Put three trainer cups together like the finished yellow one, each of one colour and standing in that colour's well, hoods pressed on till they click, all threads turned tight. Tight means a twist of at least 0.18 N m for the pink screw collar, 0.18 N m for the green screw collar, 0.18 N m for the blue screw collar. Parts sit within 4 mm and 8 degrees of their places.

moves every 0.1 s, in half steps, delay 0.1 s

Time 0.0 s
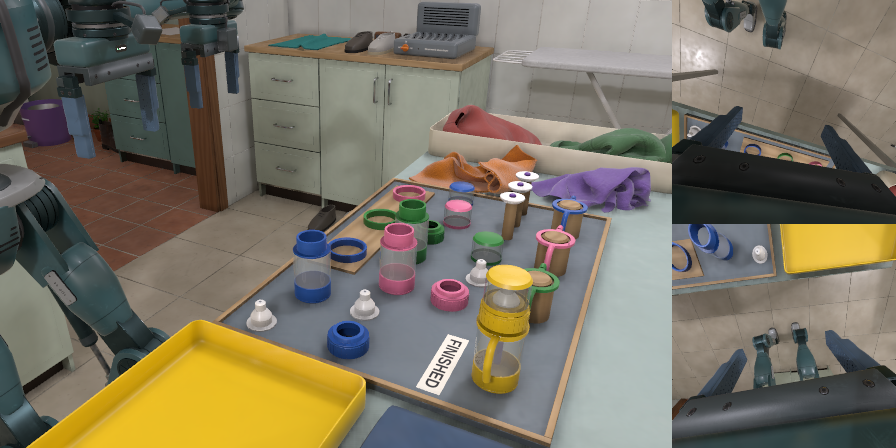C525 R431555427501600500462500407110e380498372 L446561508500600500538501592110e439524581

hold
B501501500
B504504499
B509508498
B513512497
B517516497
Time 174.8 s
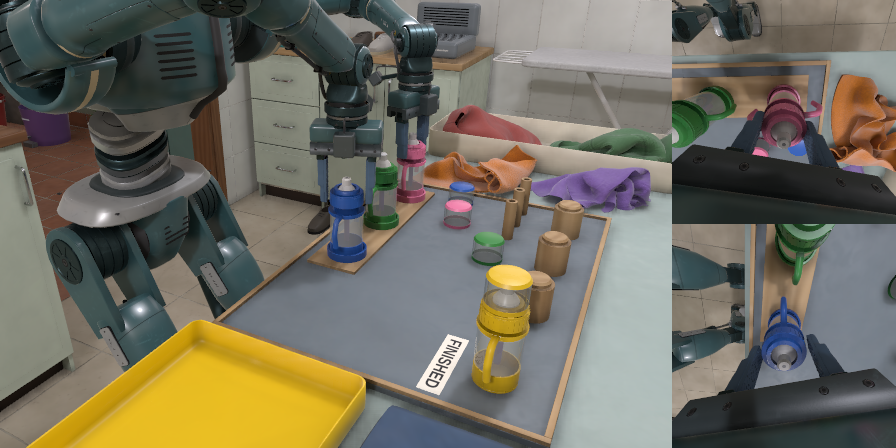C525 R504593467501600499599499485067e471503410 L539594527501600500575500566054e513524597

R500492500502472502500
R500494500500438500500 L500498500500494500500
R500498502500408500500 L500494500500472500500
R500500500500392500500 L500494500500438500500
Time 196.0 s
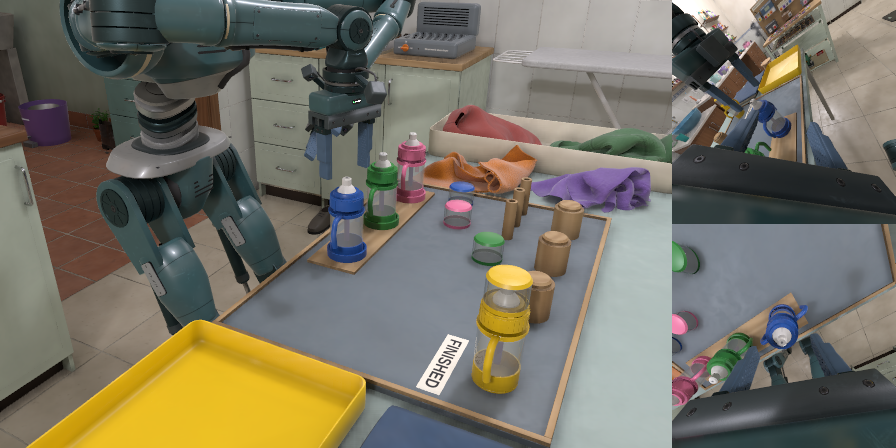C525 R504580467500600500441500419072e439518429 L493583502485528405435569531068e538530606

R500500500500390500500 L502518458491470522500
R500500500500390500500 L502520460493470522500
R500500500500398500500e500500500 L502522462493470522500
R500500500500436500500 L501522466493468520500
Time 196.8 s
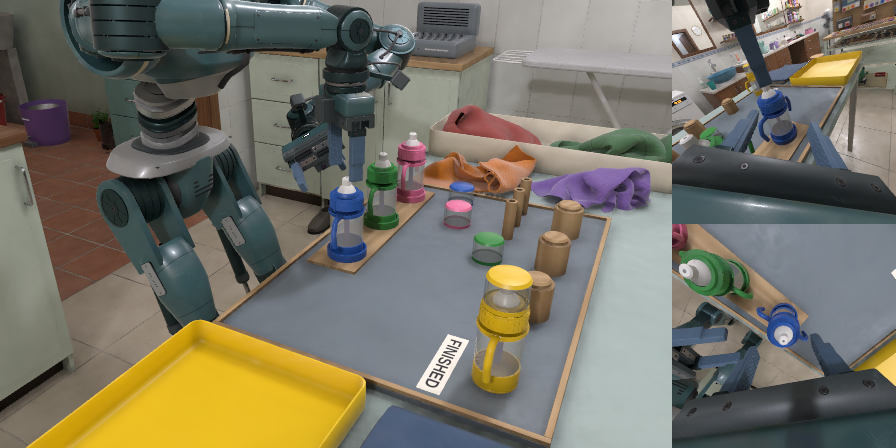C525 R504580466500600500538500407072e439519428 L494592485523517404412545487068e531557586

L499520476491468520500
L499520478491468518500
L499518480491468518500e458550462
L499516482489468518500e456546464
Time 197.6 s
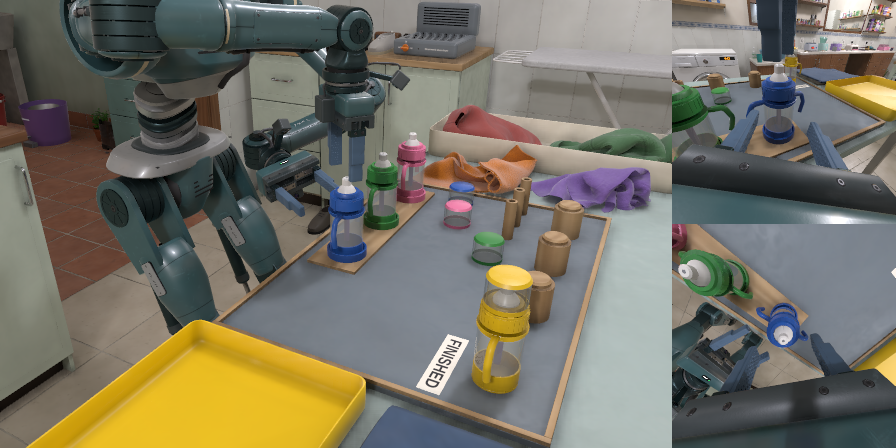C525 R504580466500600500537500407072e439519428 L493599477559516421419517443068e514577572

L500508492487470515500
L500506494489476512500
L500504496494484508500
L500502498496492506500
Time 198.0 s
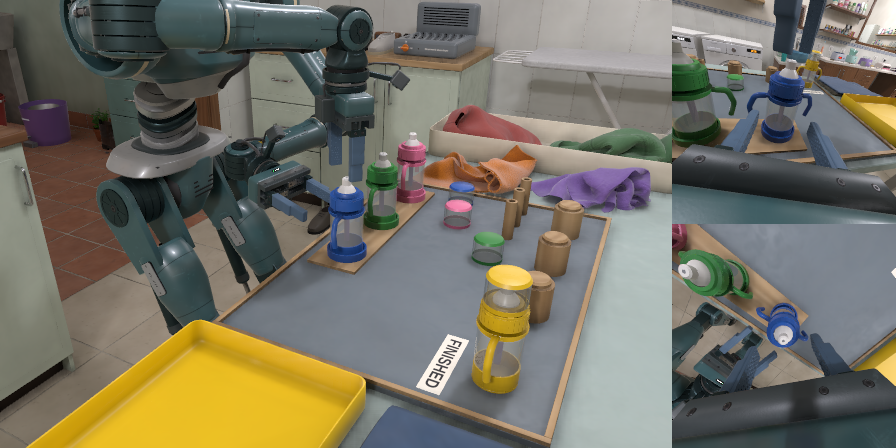C525 R504580466500600500537500407072e439519428 L493601475574516435433502425068e503584566

L500500500
L500500500500500500500
hold
hold
R502524502 L515502489
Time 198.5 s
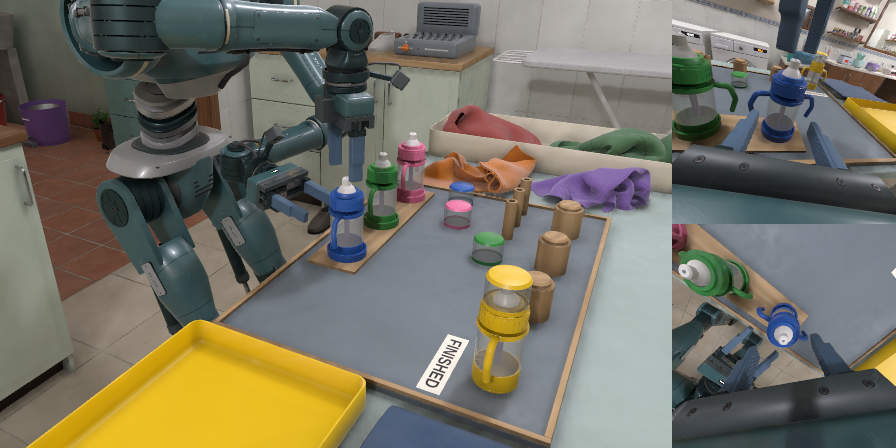C525 R504580466500600500537500407072e439519428 L493601475575517436435500424068e502584566

R504548502 L529504477
R504558502 L537506472
R502552500 L537508470
R500536500 L533506471
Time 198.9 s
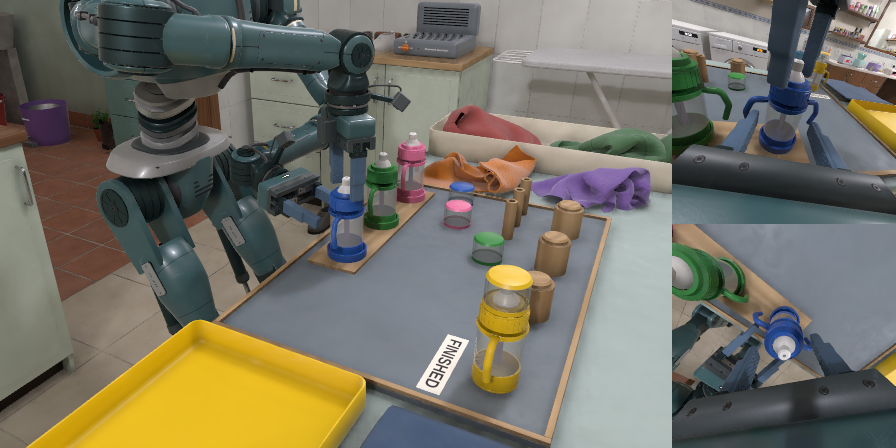C525 R504591467500600500537500407072e441524429 L501602469575517436435500424068e504582564

R500518500 L527506477
L517504485
L510502492
L504500496
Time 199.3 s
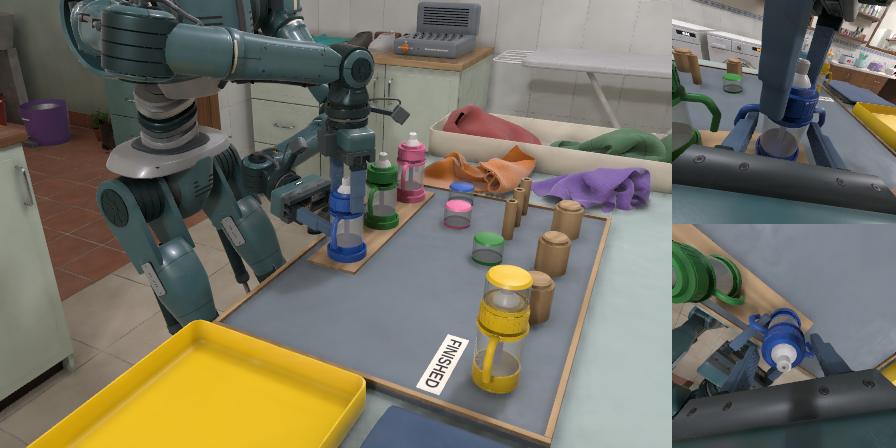C525 R504594467500600500537500407072e441525429 L505603465575517436435500424068e504581563

hold
R500500500
R500500500500500500475 L500500500500500500476
hold
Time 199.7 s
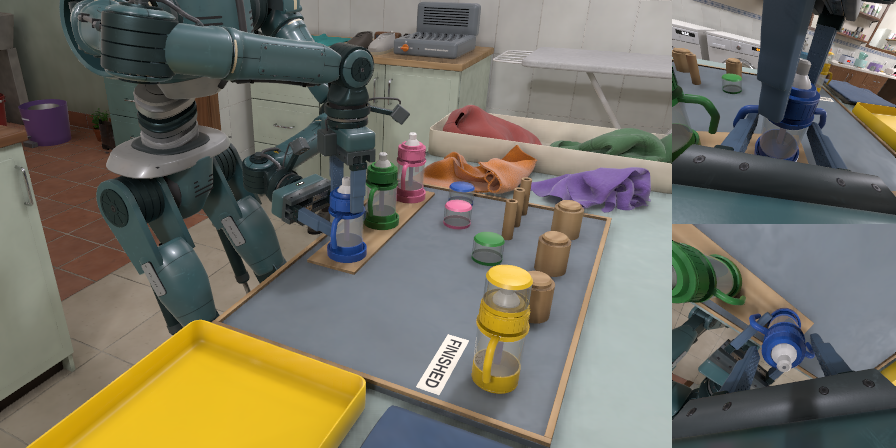C525 R504593467500600500537500407071e441525429 L505603465575517436435500424068e504581563

hold
hold
hold
hold
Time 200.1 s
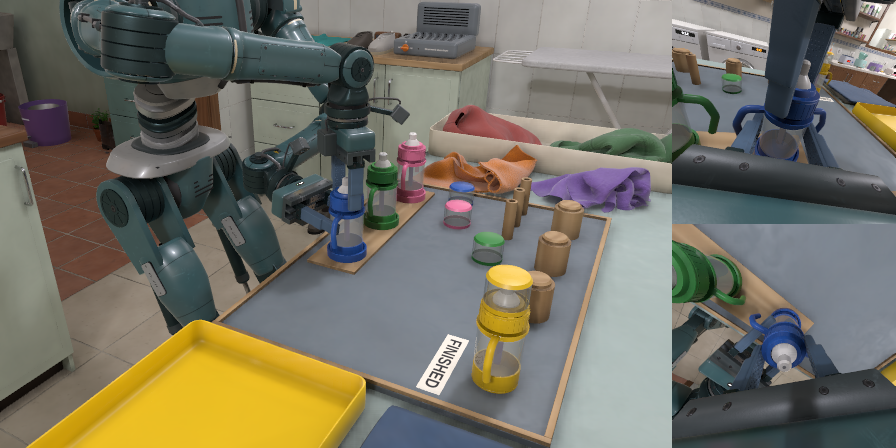C525 R504593467500600500537500407054e441525429 L505603465575517436435500424054e504581563

R500500500500502500500
R500502500500512500500
R500504500500526500500
R500504500500558500500
R500504500500588500500e500498500
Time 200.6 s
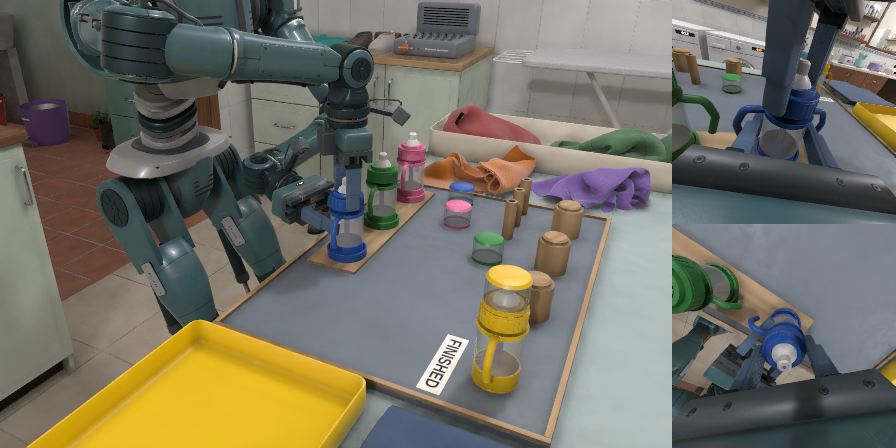C525 R504594467500600500515500401054e441525429 L505603465575517436435500424054e504581563

R500504500500600500500
R500504500500604500500
R500504500500604500500
R500504498500604500500e500500500
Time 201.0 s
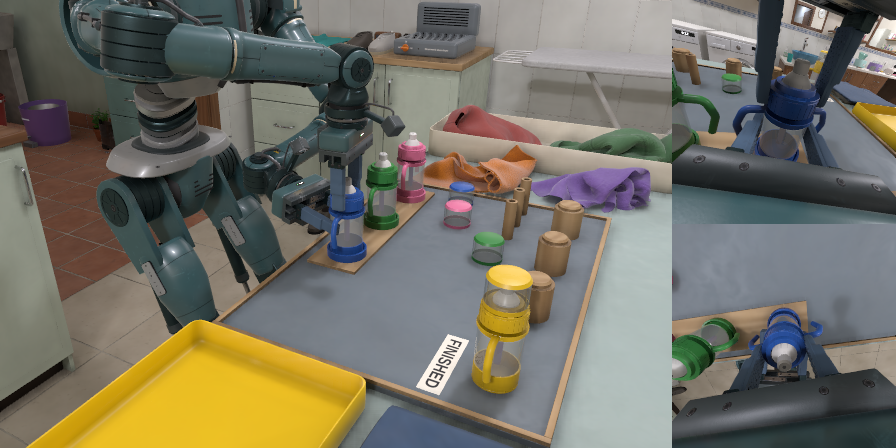C525 R504594467500600500442500418054e441525429 L505603465575517436435500424054e504581563

R500504498498604502500
R500504498498604502500
R498504498498604500500e500498500 Le500502500
R498504498500604500500
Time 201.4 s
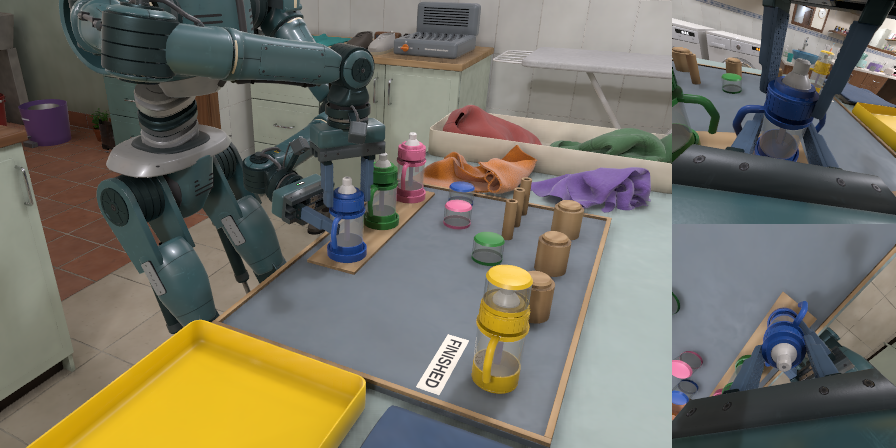C525 R505594467500600500404500473054e441525429 L505603465575517436435500424054e504581563

R498504498500604502500
R498504498500604502500
R498504498498604502500e504498502
R498504498500604502500
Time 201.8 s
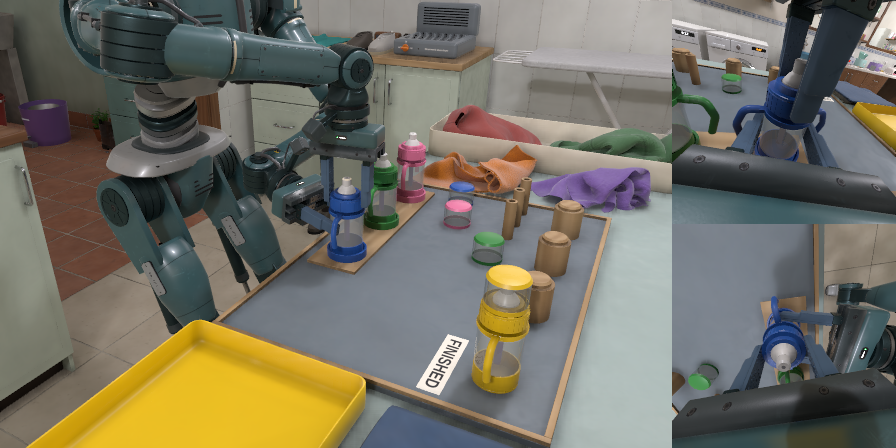C525 R505594467501600500418501557054e441525429 L505603465575517436435500424054e504581563

R498504498500604502500
R498504500500604502500
R498504500500604502500e502496502 Le500502500
R498504500500604502500
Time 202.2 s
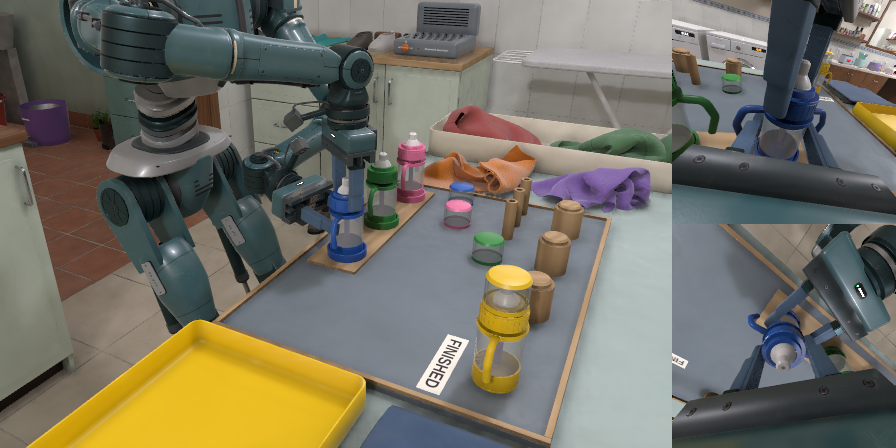C525 R505594467501600500482500598054e441525429 L505603465575517436435500424054e504581563

R498504500500604502500
R498504500500602502500
R498504500500604502500
R498504500500604502500e500500500
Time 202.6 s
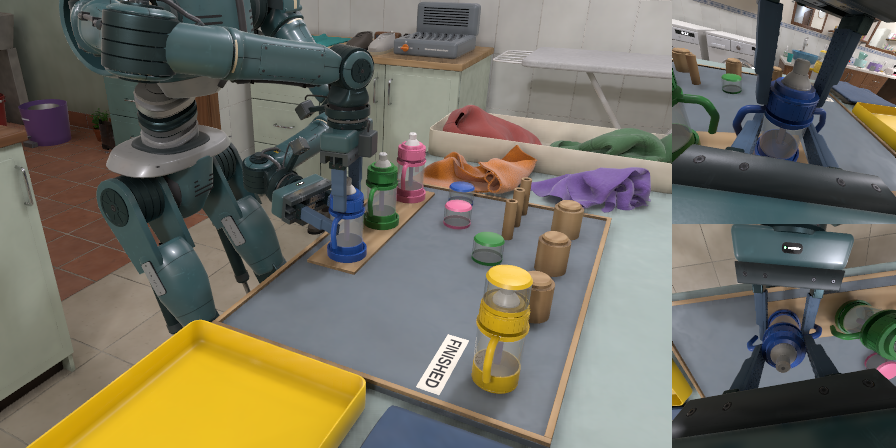C525 R505594467500600500556500583054e441525429 L505603465575517436435500424054e504581563

R498504500500604502500
R498504500500604502500
R498504500500604500500e500498500
R498504500500604500500
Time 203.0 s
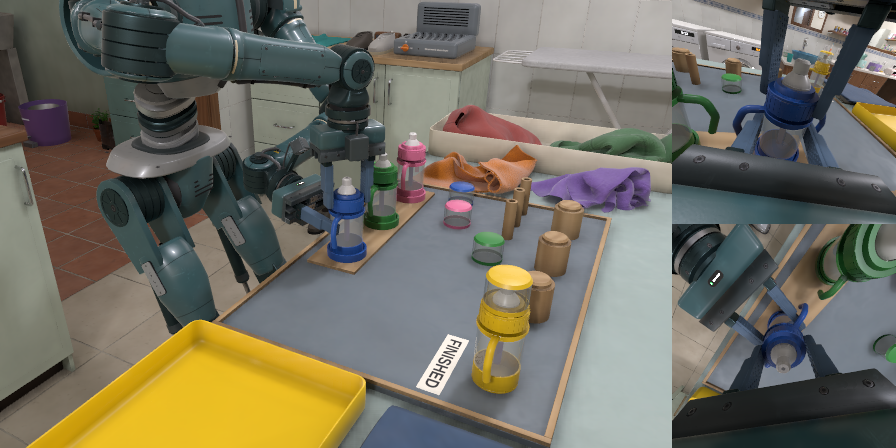C525 R505594467500600500598499520053e441525429 L505603465574517435434500424054e504581563

R498504500500606502500
R500504500500598502500
R500504502500564502500
R500502502500526502500
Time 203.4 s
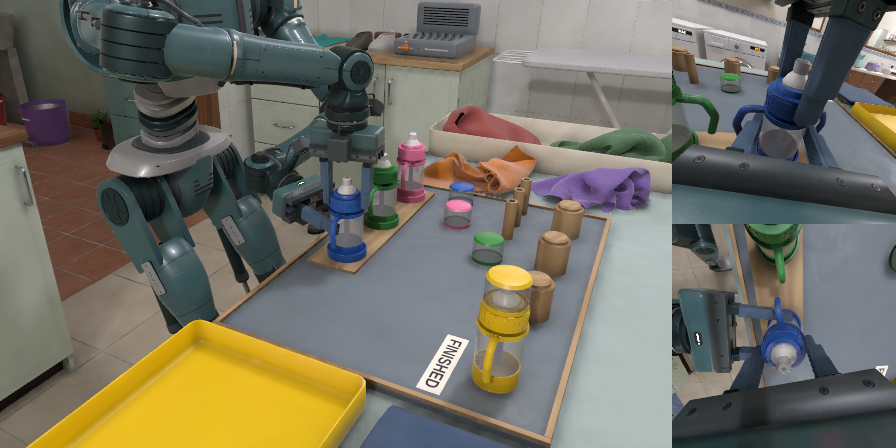C525 R504594467500600500590500457053e441525429 L505603465574517435434499425054e504580564

hold
hold
R500502502500502500515 L498500500500496498513
hold
